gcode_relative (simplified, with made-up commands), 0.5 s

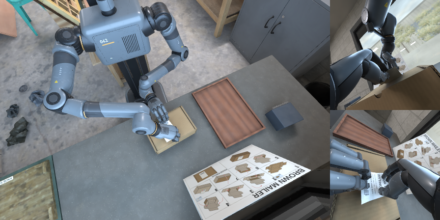R 576 95 901, 0 0 -100, 39 92 0, 28, tips 16 25 123, 26 69 124, 6 69 125, -15 69 121. L 505 79 916, 88 20 -43, -40 -17 -90, 0, tips 17 -39 123, 24 -51 125, 6 -53 123, -13 -49 120. Base. Camera 770 68 1690, -38 5 -92, 30 95 -7

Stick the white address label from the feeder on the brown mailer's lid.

T1 G91 G1 X0.0 Y0.0 Z0.0 A0.0 B0.0 C0.0 S28.6
T2 M100 (thumb) -0.9 10.0 3.3
T2 M100 (index) 0.7 -7.8 2.3
T2 M100 (middle) 0.0 -4.7 1.6
T2 M100 (ring) -0.1 -1.0 0.0
